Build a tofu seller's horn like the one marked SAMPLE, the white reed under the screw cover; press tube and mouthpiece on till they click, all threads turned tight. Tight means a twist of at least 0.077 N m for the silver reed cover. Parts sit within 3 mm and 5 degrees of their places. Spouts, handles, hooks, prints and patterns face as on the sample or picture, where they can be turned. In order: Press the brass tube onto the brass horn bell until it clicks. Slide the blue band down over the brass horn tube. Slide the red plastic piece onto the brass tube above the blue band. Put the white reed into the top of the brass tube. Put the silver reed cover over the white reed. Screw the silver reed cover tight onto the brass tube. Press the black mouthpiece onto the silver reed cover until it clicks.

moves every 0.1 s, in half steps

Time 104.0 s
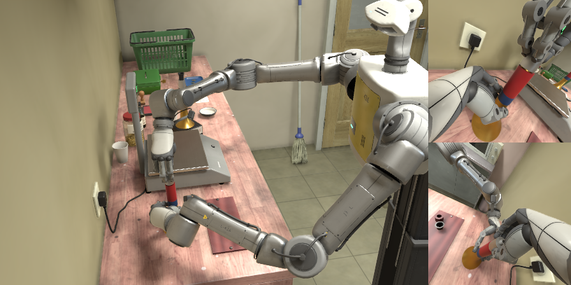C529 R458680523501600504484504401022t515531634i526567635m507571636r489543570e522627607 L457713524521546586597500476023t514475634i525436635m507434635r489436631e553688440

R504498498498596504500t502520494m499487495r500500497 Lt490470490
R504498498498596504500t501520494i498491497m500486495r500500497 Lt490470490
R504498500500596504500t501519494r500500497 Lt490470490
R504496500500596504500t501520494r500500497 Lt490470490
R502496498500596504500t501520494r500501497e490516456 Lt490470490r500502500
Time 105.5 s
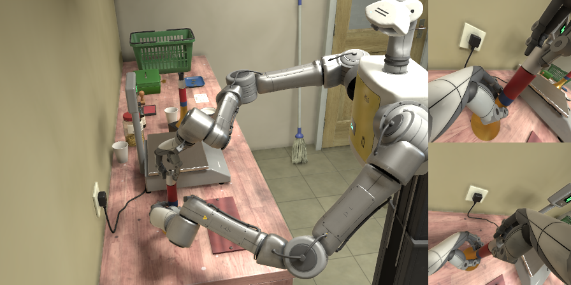C529 R458680523501600502416499554020t515532634i526566635m508571636r488547560e521632588 L457713523521546586597500476023t514475634i525436635m507434635r489435631e553688440

Rt500506498i499498499m499495498 Lt490470490i498514495
Rt500499500i500501500m500501500 Lt490470490
R502496502500500500500 Lt490470490
R502496502500498500500i500501500 Lt490470490
R504498504500496500500t500499500i500501500m500500499 Lt490470490i497513495
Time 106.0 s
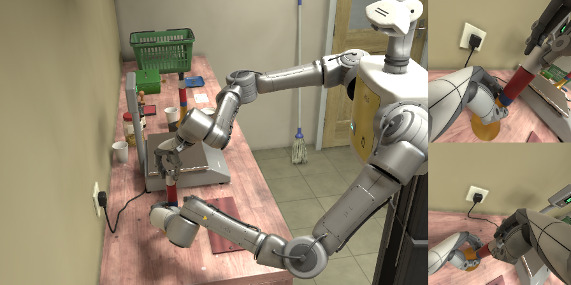C529 R458680523501600503415499553024t515530634i526568635m508573637r488547560e521632588 L457713523521546586597500476023t514475634i526437635m507434635r489435631e553688440

R504498504500492500500t500498500i500502500m500502500 Lt490470490
R504498502500472498500t499494500i500508500m500507499r500499503e499490522 Lt490470490
R504498502500450498500t499495500i499509500m499505499r500499505 Lt490470490i498514494
R504496504498428498500i499509500m499502499r500499506 Lt490470490
R502498506498412498500i499503500r500499506 Lt490470490
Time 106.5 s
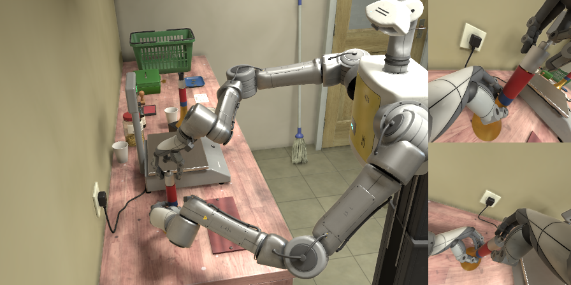C529 R459680523501600504402500520037t514524634i526578635m507578635r489546565e521630598 L457713523521545587597500476023t514475634i526437635m506434635r489435631e553688440

R502498504496406498500i500499500r501499505e513490579 Lt490470490
R502500502496404496500r501498504 Lt490470490i497513495
R502498502498404496500 Lt490470490
R502496502496406498500r500499502 Lt490470490
R502496502496406498500 Lt490470490
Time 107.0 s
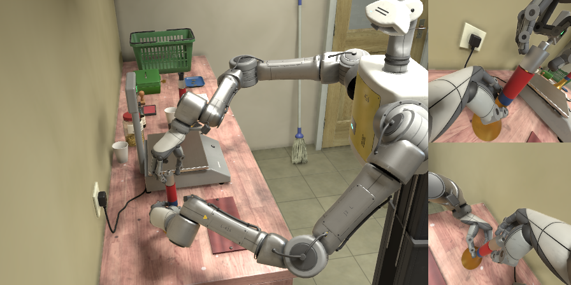C529 R459680523501600504423504436037t514524634i526577635m507578635r489543571e524626614 L457713523521545587597500476023t514475634i525436635m506434635r489435631e553688440

R500496502496406498500 Lt490470491
R500496500496406498500 Lt490470490
R502496498498406496500 Lt490470490
R502496498498414496500 Lt490470490
R504496498498426498500 Lt490470490
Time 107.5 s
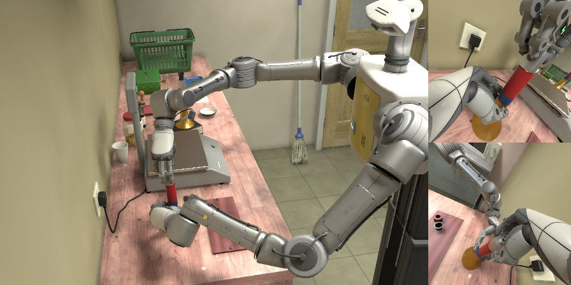C529 R458680523501600503498503400037t514524634i526577635m507578635r489543572e521626604 L457713523521546586597500476023t514475634i525436635m506434635r489435631e553688440

R506496498498454498500 Lt490470490
Lt490470490
Lt490470490r500502500
Lt490470490
Lt490470490
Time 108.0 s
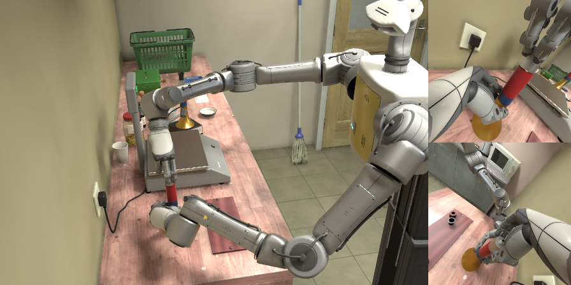C529 R458680523501600503518502402037t514524634i526577635m507578635r489543572e521626597 L457713523521546586597500476023t514475634i525436635m506434635r489435631e553688440

Lt490470490r500503499
R500500500 Lt490470490
Lt491470490
R502498502 Lt491470490
Lt491470490
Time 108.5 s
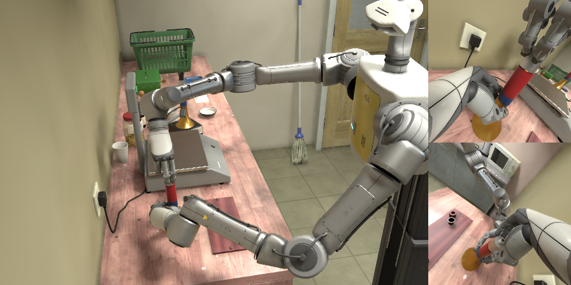C529 R458680523501600503518502402037t514524634i526577635m507578635r489543572e520626597 L457713523521546586597500476023t514475634i525436635m506434635r489436631e553688440

Lt491470490
Lt491470490
R502498500t500502500i500498500m500498500 Lt491470490
Rt501504500i500496500m500495500 Lt491470490
R500498500i500496500 Lt491470490
Rt501503500i500496500m500495500 Lt491470490
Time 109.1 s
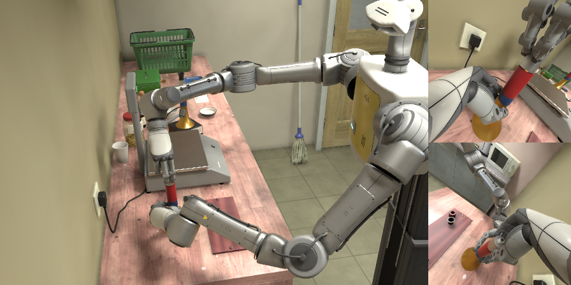C529 R457680523501600503518502402029t515528634i526573635m507573635r489543572e520626596 L457713523521546586597500476023t514475634i525436635m506434635r489436631e553688440

R504498502500502500500t500503500i500496500m500495500 Lt491470490
R504498502t500503500i500496500m500495500 Lt491470490
R504498502500502500500t500503500i500496500m500495500 Lt491470490
R504498502500502500500t500499500i500498500m500501500 Lt491470490
R504498502500510502500t500507498i499498499m500497498r500500499 Lt491470490
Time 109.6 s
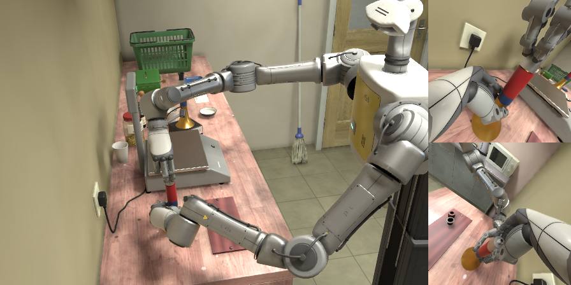C529 R457680523501600503516503401025t515528634i526569636m507570636r489543572e520626597 L457713523521546586597500476023t514475634i525436635m506434635r489436631e553688440

R504498502500526502500t501516496i499494498m500493497r500500497 Lt491470490r500502500
R504498502500540502500t501518496i499493498m500491497e504498538 Lt491470490
R504498502500546502500t501517496i499493498r500500497 Lt491470490
R504498502500546502500t501518495i498492498m499490496r500500497 Lt491471490r500504499
R502498502500542500500t502520493i498491497m499489495r500500497e507488528 Lt491471490m500511495
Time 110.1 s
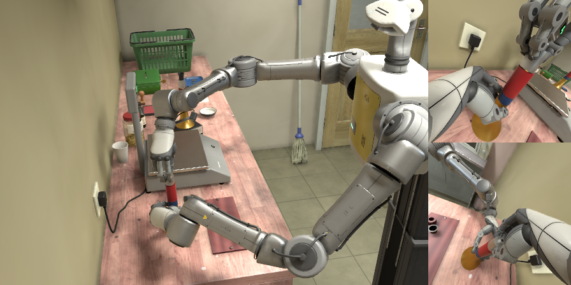C529 R458680523501600503478503402021t515531634i526568635m507569635r489543567e522625608 L457713523522546586597500476023t515475633i525436635m507434635r489435632e553688440

R502498500500534500500t501519493r500500497 Lt491471491i498514494
R502498498500518502500t501519494r500501497 Lt491471491
Rt501519494r500501497 Lt491471491
R504498502t501519494m499489496r500501497 Lt491471491
Rt501519494i498493498 Lt491471491
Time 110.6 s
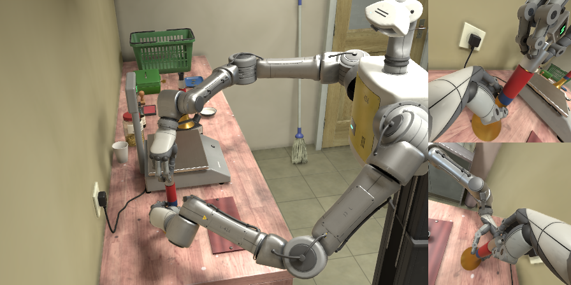C529 R457680523501600503468503405020t515531634i526567635m507569635r489545562e523623611 L457713523522546586597500475023t515474633i526436635m508434635r489435632e553688440

R504498502500512500500t501519494r500501498 Lt491471491r500505498
R502498502500532500500t501519494 Lt491471491
R502498500500548502500t501519494r500501499 Lt491471491
R504498500500550502500t501519494r500501499 Lt491472491
R504498500500538502500t501520494 Lt491472491
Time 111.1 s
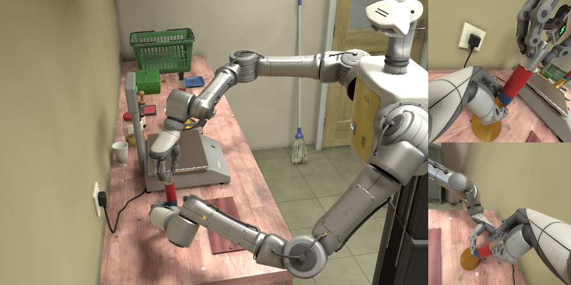C529 R458680523501600503440503420019t516532633i526565634m507570635r489546560e523622614 L457713523522546586597500475023t515474633i526435635m508433635r489435631e553688440

R502498500500520502500t501519494i499496499m500487495 Lt491472491r500504499
Rt501519494i499497499 Lt491472492
Rt501520494i499495499m499485494 Lt491472492
Rt501521494 Lt491472492
Rt501513497i499497499m499491497 Lt494483496i498509497m499507497r500503499
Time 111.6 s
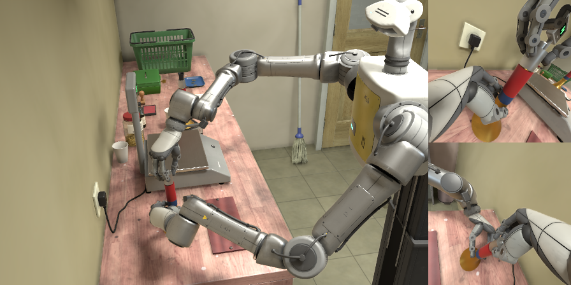C529 R458680523501600503436502423019t516532634i526564634m507570636r489546560e524622614 L457713523522546586597500475023t515474633i526435636m508433635r489435632e553688440

R502498502500502500500t500502500i500500499m501498500 Lt499497499i500502499m500501499r500501500
Rt500499500i500501500m501500500 Lt500501500i500499500m500499500r500499500
R502500502i500502500m501501499
Rt500499499m500501499 Li500499500m500499500r500498500
Ri500502500m500501500 Lt500501500m500499500
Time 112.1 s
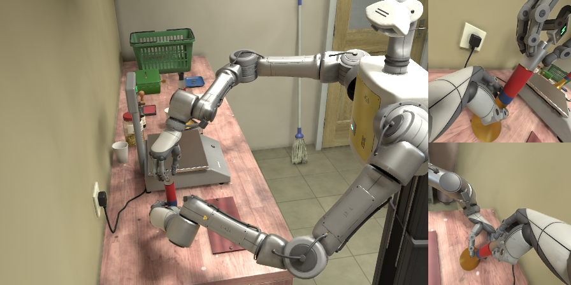C529 R458680523501600503436502424023t515530634i526565634m508573635r489546560e524622614 L457713523521545586597500476028t514476633i526433636m508431635r489433632e553688440

R502488502t499496499i500505500m500504500 L500492494t499503500i500496500m500496500r500495500
R504460500t499493500i500513501m500508500r500498504 L495478474t499507500i500489499m500490500r500489500
R516436501498502498500t498490501i500518501m499510500r500497507 L492462454t499509500i498483499m499487500r500488500
R540430504492506496500t498489501i499516501m499510500r500497507e507464522 L491448440t499506501i499488500r500488500
R566444507486512493500r500499506 L489438437496502502500t500501501i499495500
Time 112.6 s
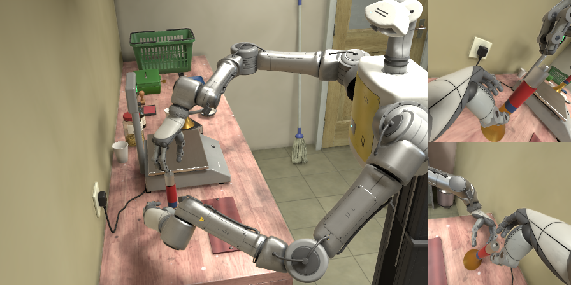C529 R463667523502600499433501426050t513518634i526585635m507585636r489543567e525616618 L454705512521546586597500476051t513485634i525417635m507418635r489418632e553685434

R588474512480516489500i500503500r500500505 L492438454486504507500r500497500
R593504516477520487500 L493442470478504511500t501497500
R577526515475522487500t500499500 L495442480471504513500t500497500
R558540510473522485500 L499444486469506513500
R544548508473520485500 L498444490469506513500
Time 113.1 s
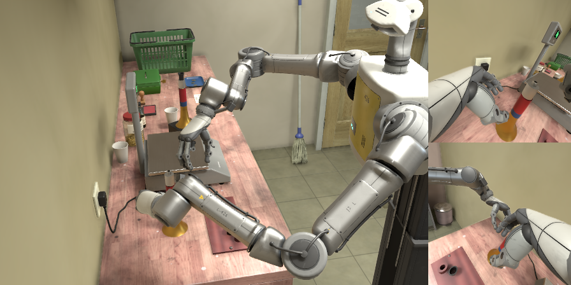C529 R483671525511596475419494441055t513515634i526587635m507586635r489543571e532625634 L452690504519567572596504471048t513481634i525417635m507417635r489417632e548674425

R536552507475520487500 L500442492469504513500
R536556507475522487500 L504440498469506513500
R536560505473522487500 L508442504469506515500
R534562507473522487500 L508448506471506515500
R534564507473522487500 L508454508471506513500
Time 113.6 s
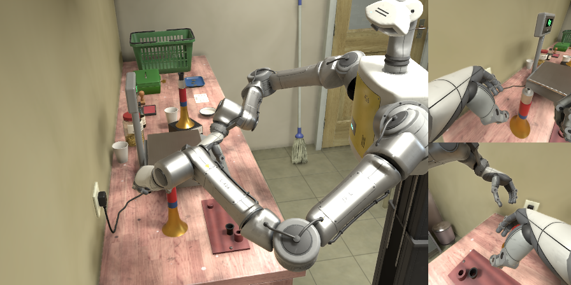C529 R491687526514585449408492461055t513515634i526587635m507586635r489543571e543650642 L452676503512586550593507465048t513481634i525417635m507417635r489417632e542662422

R534564505475522487500 L508458510469506513500
R534564505475522487500e566596507 L509458512469506513500
R534564505473522487500 L511456514469506513500
R534562505474520489500 L511458516471506513500
R532556505476520489500 L511462516473504513500
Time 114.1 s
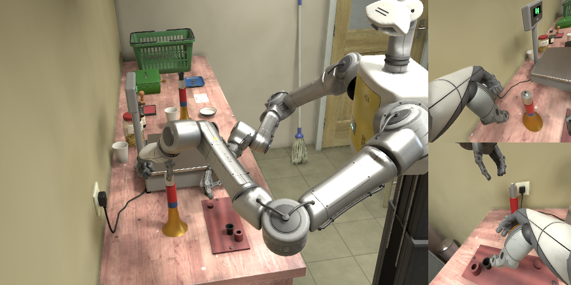C529 R500704527511568428402497482055t513515634i526587635m507586635r489543571e563677644 L454666506502597523591508458048t513481634i525417635m507417635r489417632e536650424

R528548505480518489500 L509468514478504511500
R520536503486512493500 L508476510484504507500
R512522500490508498500 L506484504490502504500
R506510498 L502492502
L502498500
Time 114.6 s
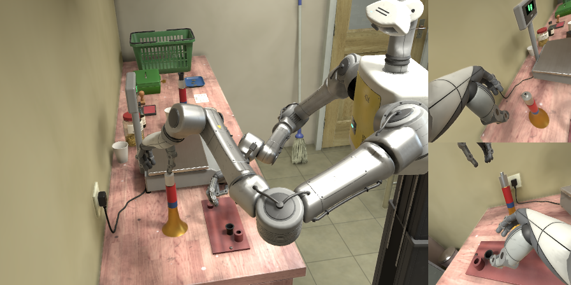C529 R503710527507560421400500490055t513515634i526587635m507586635r489543571e577690641 L455661507497599512589508456048t513481634i525417635m507417635r489417632e533645426

hold
R502498498500500498500
hold
R504498500
hold
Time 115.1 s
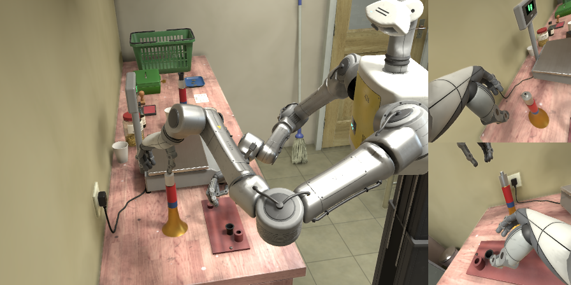C529 R503710527508560421400501490055t513515634i526587635m507586635r489543571e576690641 L455661507498599512589508456048t513481634i525417635m507417635r489417632e533645426

hold
hold
L502498498
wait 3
Rt500498500i499503501m500497499
Rt499491501i497510502m499482490
Rt497483501i494519501m499469473
Rt497479499i494520498m500467456
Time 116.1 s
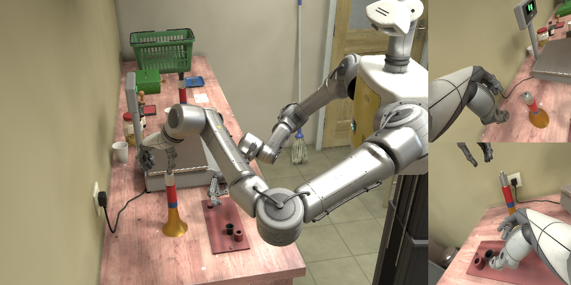C529 R503710527508560421400501490060t511506635i523598637m506567624r489543571e576690641 L455661507498599512589507456048t513481634i525417635m507417635r489417632e533645426

Rt498484498i494514497m500479461
Ri498506498m500492476
Ri497504498m501499490
Rm501500495
R502500500t500503501i498500500m501500497 L504498502498500502500t500499500i500501500m500501500r500502500
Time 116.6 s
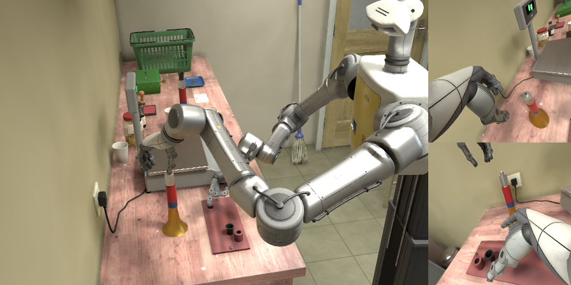C529 R503710527508560421400501490073t509490633i516611634m507547582r489543571e576690641 L455661507498599512589507456048t513481634i525417635m507417635r489417632e533645426

R500510498500496502500t501506500i500497501m500500498 L507496518496502502500t501495500i500504500m500505500r500505500
R498524494500492502500t501509500i500493501 L512492539494502504500t501492500i500508500m500508500r500508500e483486525
R496534494500490500500t501510500i500490501 L516488555492502504500t502490500i500510500m500510500r500510500e478486537
R496536492500490500500t502510500i500490500 L519488561490502504500t502489500i500511500m500511500r500511500e476488545
R498528494500492502500t502510500i500490500 L518490553492502504500t502489500i500511500m500511500r500511500
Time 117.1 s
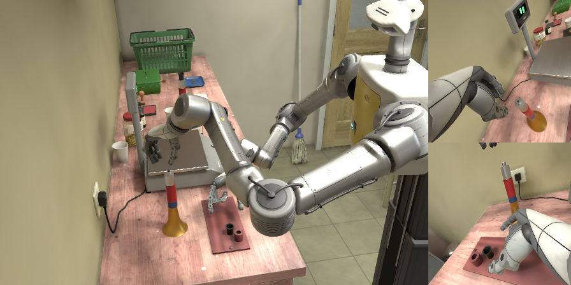C529 R502717525513560421401500484055t511503634i516601635m507547580r489543571e574689641 L457660517495600506589507454026t515470634i525428635m507428635r489428632e529642433

R500520496500494502500t502511500i500490500 L513492535494502504500t502490500i500511500m500510500r500506500
R500510496t502511500i500489500 L509494518t500495498i499503499m500502499r500505499
R502504496500498500500t502511500i500489500 L506496506t500501500i500501500m500501500r500502500
Rt500499500i500498500 Lt500499500i500502500m500502500r500503500
Rt500506500i501494500m500500499r500500499 Lt500497499i500502499m500502499
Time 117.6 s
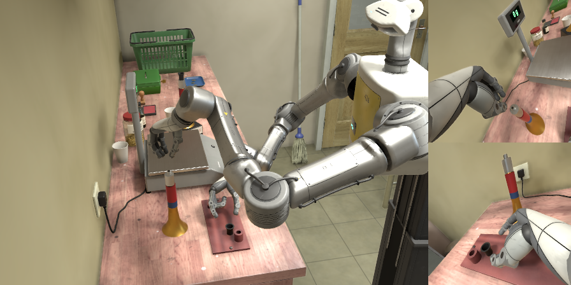C529 R502721525515560422402499480033t513517634i516586635m507547580r489543571e572688640 L459659522493600503588507453011t516463634i525436635m507436635r489437632e527641437

Rt500499500i500498500m501500500r500500501 Lt501484495i499509497m500505498
Rt500501500i500495500m500500501r500500501 Lt500500501i500501500m500501500
Rt500502500m500500501r500500501 Lt499501501i500499501m500499501
Rt500507499i500492499m500500499r500500499 Lt500492497i499504498m500503499
R504502496t501514498i501486498m500500496r500500497 Lt502478490i498512495m499507497
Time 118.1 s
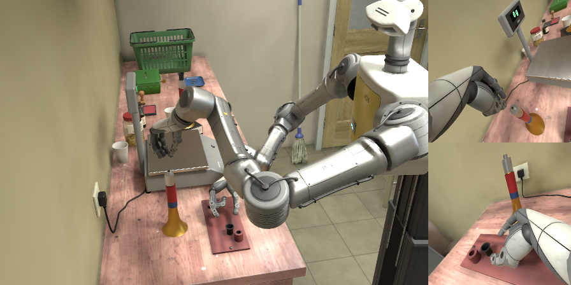C529 R502720525515560422402499480027t514520634i516580635m507547580r489543572e572688640 L459659523494600503588507453000t518456633i524441634m507439635r489438632e527642437

R507514482t500499500i499500500m500500499r500500499 Lt499504502i501498502m500500501
R509524468t500498501i500502501m500500501r500500501 Lt498505502i500497501m500497501
R510528462t499497501i499505501 Lt498509503i500497501m500496502
R512526462 Lt499504501i500499500
R509520470
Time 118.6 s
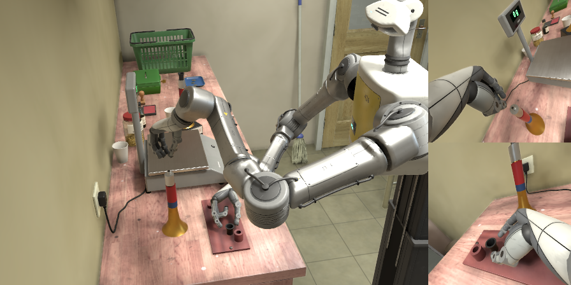C529 R504727517516560422402500480023t514523634i516578635m507547580r489543571e574694633 L459659522494600503588507453004t517459634i524438635m506439635r489438632e527642437

R507514480
R504506490
hold
R502500500
hold
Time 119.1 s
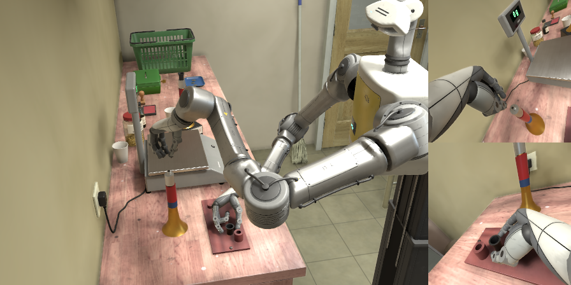C529 R504729514515560422402499480023t514523634i516578635m507547580r489543571e575697630 L459659522494600503588507453005t517460634i525439635m506439635r489438632e527642437

hold
Ri500499500
Rt500504500i500496500
Ri500495500
Rt501504500i500495500
Rt500504500i500495500
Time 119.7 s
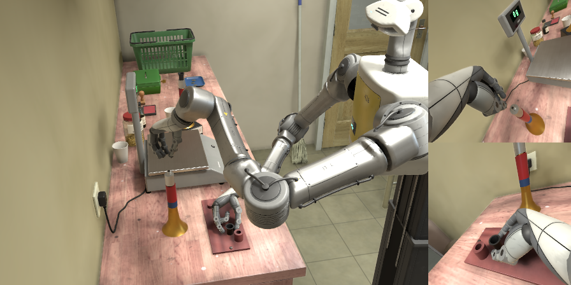C529 R504729514515560422402499480016t515527634i516573636m507547580r489543571e575697630 L459659522494600503588507453005t517460634i525439635m506439635r489438632e527642437

Ri500495500
Rt500503500i500494500
Rt501504500i501494500
Ri501494500
Rt501504500i501494500
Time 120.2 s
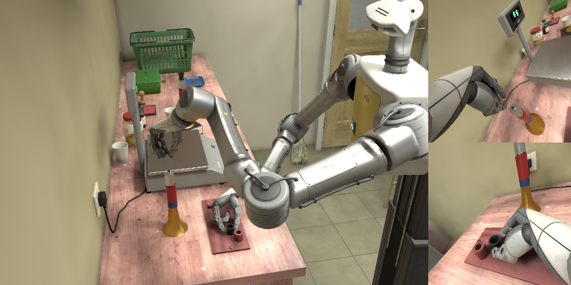C529 R504729514515560422402499480008t515532634i517566636m507547580r489543571e575697630 L459659522494600503588507453005t517460634i525439635m506439635r489438632e527642437

Rt500501500i500497499
Rt501506498i501493497m500500499r500500498
R502496500t501511497i501490496m500500496r500500497
R502478500t501512497r500500497e484486505
R502452500t501512497i502490497m500500497r500500497
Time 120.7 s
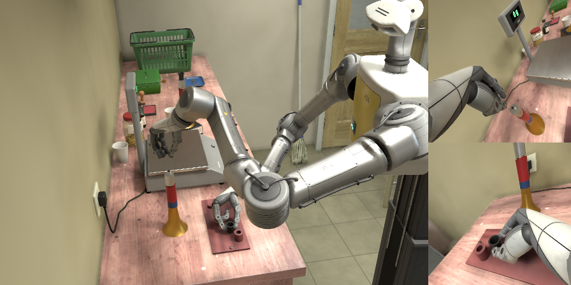C529 R504726515515560422402499480007t516532634i517564635m507547576r489543568e574696631 L459659522494600503588507453005t517460634i525439635m506439635r489438632e527641437

R496428502t501511497m500500497r500500497
R488414507t501511497m500500497r500500497
R475410517500502498500t501511497m500500497r500500497
R465412527500504498500t501511497m500500497r500501497
R457416532500506500500
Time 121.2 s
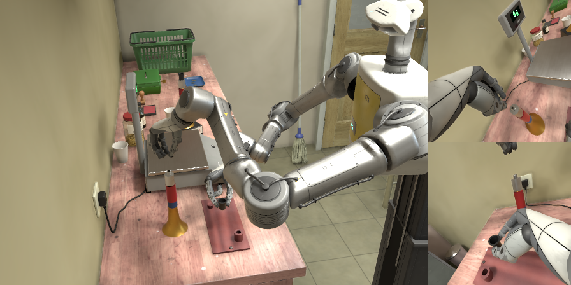C529 R498703519514560421401500483007t516533634i518564635m507547572r489544564e565685637 L459659522494600503588507453005t517460634i525439635m506439635r489438632e527641437

R452422536t501511497m500500497r500501497e457434528
R448426538500504500500e455428528
R448426538500506500500t501510497m500501497r500501498e461430526
R448426538502506500500
R448424538502506500500
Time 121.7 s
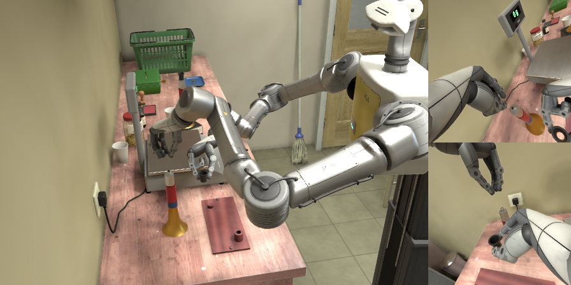C529 R483683530510561421401500488007t516533634i518564635m507548568r489545561e555667644 L459659523494600503588507453005t517460634i525439635m506439635r489438632e527641437

R445428532500506502500t501511497r500501499
R439432523500506502500
R434446501500506500500
R433466475
R444486462
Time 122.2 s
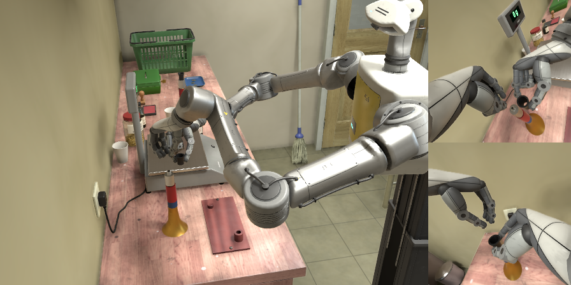C529 R465670531507560420400500492007t516533634i518564635m507548568r489546560e545654642 L459659523493600503588507453005t517460634i525439635m506439635r489438632e527641437

R458498462502502502500
R469502469
R479502477500502500500e479500467
R487502485e485496479
R494500494e491496488
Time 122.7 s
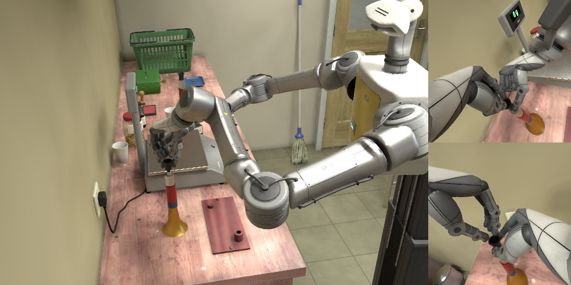C529 R457670524506561421400500493007t516533634i518564635m507548568r489546560e538653633 L459659522494600503588507453005t517460634i525439635m506439635r489438632e527641437

hold
R504500498
R504500498
hold
hold
R504502500
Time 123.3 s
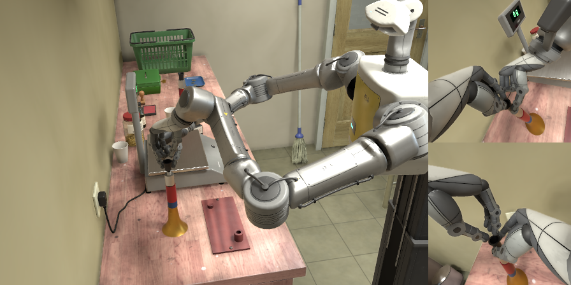C529 R457671524506561421400500493007t516533634i518564635m507548568r489546560e538653633 L459659522494600503588507453005t517460634i525439635m506439635r489438632e527641437

R506508500500500498500
R506510500
R504510500
R504506500
R504502500
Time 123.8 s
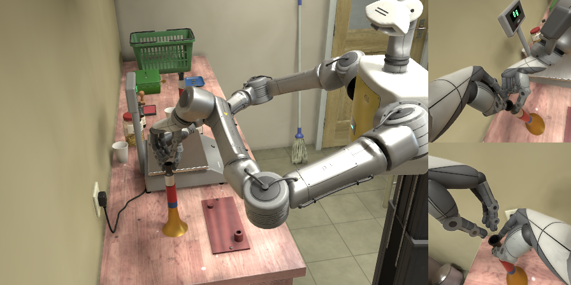C529 R458673524507560421400501493007t516533634i518564635m507548568r489546560e539654633 L459659522494600503588507453005t517460634i525439635m506439635r489438632e527641437

hold
hold
L504512500
L504524500
L504528500
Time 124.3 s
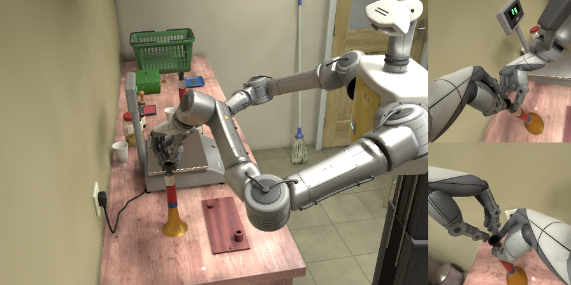C529 R458673524506560421400501493007t516533634i518564635m507548568r489546560e539654633 L459663523494600503588507453005t517460634i525439635m506439635r489438632e528643437

L502524498
L502518498
L502512500
R502502498 L504512500
R502504498 L504516500
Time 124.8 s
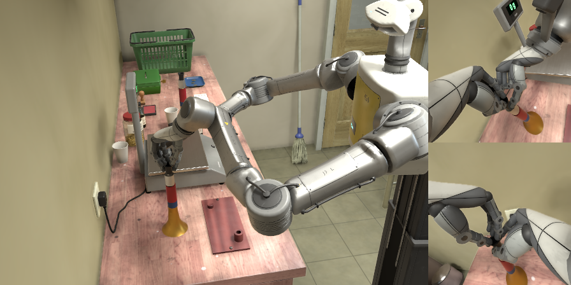C529 R457674524507561421400501493007t516533634i518564635m507548568r489546560e539655633 L459667523493600503588507453004t517460634i525439635m506439635r489438632e529646437

R504504498 L502520500m501499500
R504506498 L502526498m501499501
R502504498 L502528498
R502502498 L502528498m500498502
R502500498t503509498i501488496 Li500499501
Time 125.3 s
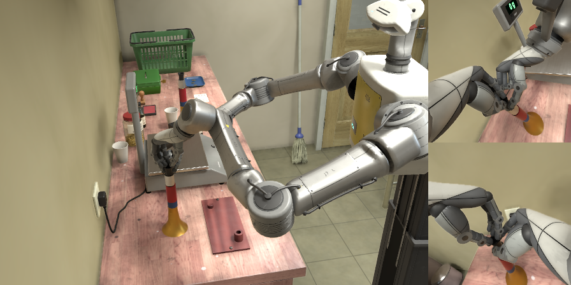C529 R458675524506561421400501493006t516534633i518566636m507548568r489546560e539656632 L459668523492600503588509453004t517459634i525439635m507440635r489438632e529648437

Lt500501501
L502514498i501499501
L502498498m500497502
L502480500
L504466500t500502500m500498501
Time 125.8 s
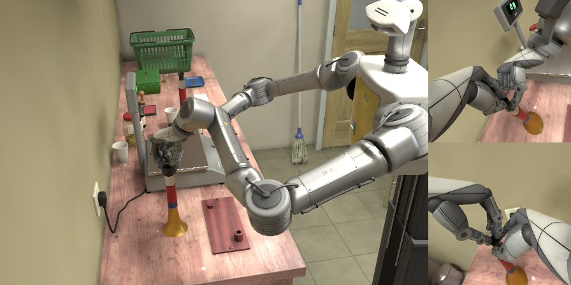C529 R457675524507560421400501493007t516533634i517565635m507548568r489546560e539656632 L459666523494600503588507453006t517460635i525438636m507437637r489438632e529647437

L506470498t500501500m500501499
Li499501500
hold
Lt500499500
hold
hold
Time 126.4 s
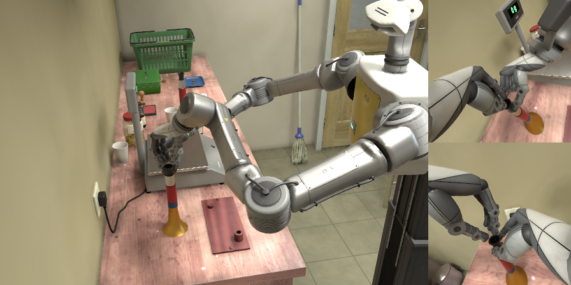C529 R458675524507560421400501493007t516533634i517565635m507548568r489546560e539656632 L459663522494600503588507453005t517460635i525439636m506438636r489438632e528645437

Rt502505499i501494499 Lt500502500i500497500m500498500r499498500
Rt500499500i500499500 L502498500t499506500i500494500m500494500r499494500
Ri500501500 Lt499509500i500491500m500491500r500491500
R502500500 L506496498t498511500i500489500m500489500r500489500
R502500508t500499500i500501500 L522482493t498511500i500489500m500489500r500489500
R501498516 L541470486500498500500t498511500i500489500m500489500r500489500
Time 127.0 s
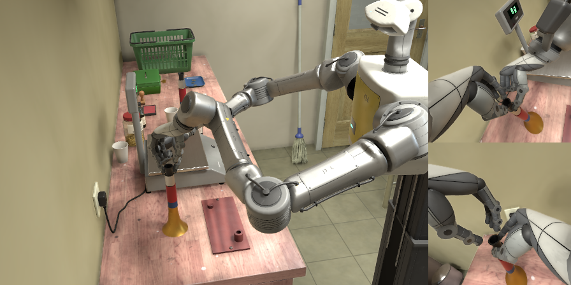C529 R457675525507560421400501493010t515531634i517567636m507548568r489546560e540655633 L461662522494600503588507453030t515472635i525426636m507426636r489425632e528644436

R503498522t499495500i499505500m500500501r500500501 L541474486506488498500t498510500i500490500m500490500r500490500
R503498526t498492500i499510500m500500502r500498505 L533484487510478496500m500494500r500494500
R499500532t498489500i499513500m500499507r500499506 L524490491512474495500t499504499
R499502536t498489500i500512500m500499505r500499506 L522492491514472495500t500501499
R499506536t499494500m499499508r500499506 L522496491514470495500e506514496
